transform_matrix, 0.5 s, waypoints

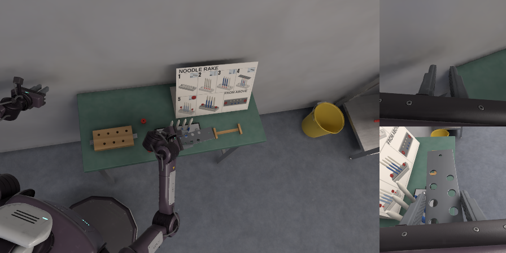R 636 -156 206, 63 -49 -61, -62 -79 0, 58. L 448 474 239, 73 25 -64, 32 -95 0, 21. Base. Camera 254 -202 1334, 36 6 -93, 54 -83 16
right matrix: 0.478 -0.617 0.625 0.636 -0.377 -0.787 -0.488 -0.156 0.793 -0.003 -0.609 0.206; gripper: 0.058
left matrix: 0.607 0.322 0.726 0.448 0.205 -0.947 0.248 0.474 0.768 -0.001 -0.641 0.239; gripper: 0.021
base: 0.000 0.000 0.000

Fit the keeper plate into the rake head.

right matrix: 0.419 -0.711 0.565 0.685 -0.435 -0.704 -0.562 -0.085 0.797 -0.010 -0.604 0.201; gripper: 0.048
left matrix: 0.607 0.322 0.727 0.447 0.205 -0.947 0.247 0.475 0.768 -0.001 -0.640 0.239
